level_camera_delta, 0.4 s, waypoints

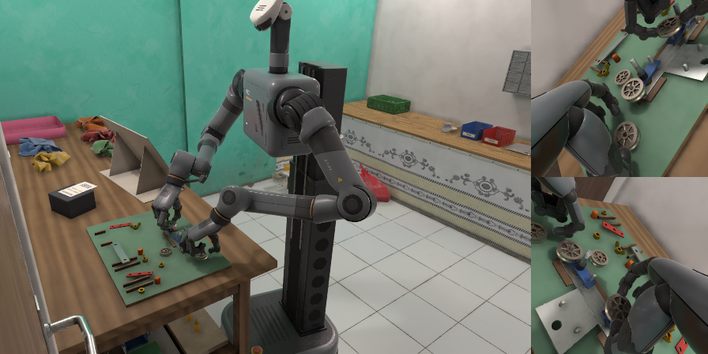R -305 686 1136, 0 100 0, -49 0 -87, 19, tips 17 22 108, 26 70 108, 6 45 64, -13 42 57. L -180 707 1004, 0 100 0, 98 0 22, 28, tips 17 -16 108, 27 -77 109, 6 -44 75, -13 -41 66. Base. Camera 1511, 1 40 92, 100 -3 0

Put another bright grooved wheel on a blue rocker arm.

R500505500500500500485t501505499i500494498m500500500r500499500 L500510500500500500499t499501500i499500500m500500500r500500500
